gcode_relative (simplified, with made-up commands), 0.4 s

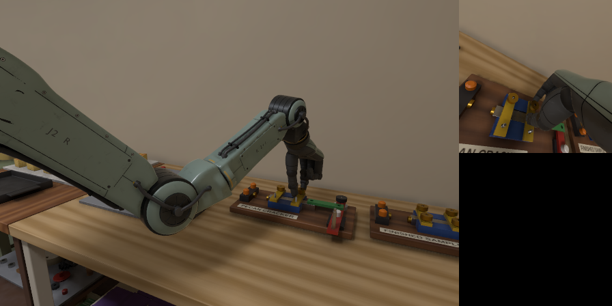R 742 -283 72, 1 0 -100, 96 -27 1, 17, tips 20 32 149, 21 85 151, 8 53 89, -13 49 80. Base. Camera -17 -432 362, 87 43 -24, 44 -90 0

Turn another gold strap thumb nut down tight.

G91 G1 X26.3 Y5.4 Z-0.7 A0.0 B0.0 C0.0 S14.7
